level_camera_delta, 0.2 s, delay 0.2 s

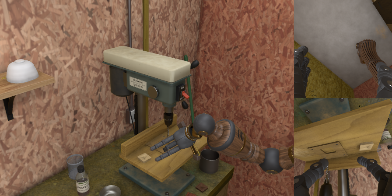R 111 673 959, -37 76 53, -82 0 -57, 56, tips 0 -38 145, 23 102 129, 0 36 146, -23 102 129. L 308 293 -180, 0 100 0, -3 0 100, 126, tips 0 76 145, 23 -74 147, 0 -74 147, -23 -74 147. Camera 975, 0 43 90, 100 0 0

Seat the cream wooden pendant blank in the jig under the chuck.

R445525504497494498499t500500500i500500500m500500500r500500500 L499499501500500500500
